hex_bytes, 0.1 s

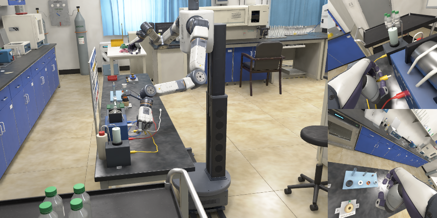R -234 391 2487, 0 100 0, -91 0 41, 12, tips 17 28 107, 18 66 108, 6 44 74, -10 40 66, -21 39 60. L -157 638 1539, -33 94 -6, -20 -1 98, 2, tips 18 -35 106, 18 -57 108, 6 -46 63, -10 -44 56, -22 -42 50. Base. Camera 725, -1 32 95, 100 3 0

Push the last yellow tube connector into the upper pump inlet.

800800800800800800DEC800800800800800800800800800800800800800800800812803809800800800FFF800800800800800800800800800800800800800800800800800800
